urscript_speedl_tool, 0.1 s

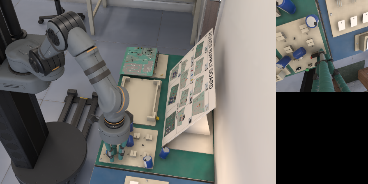R -78 946 570, -3 100 -2, 28 -1 -96, 20. Base. Camera 1775, 0 73 68, 100 0 0

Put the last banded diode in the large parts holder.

speedl(in_tool([0.000, -0.002, 0.017, 0.00, 0.00, 0.00]), a=5)
rq_move(217)
set_base([0.000, 0.000, 0.00])
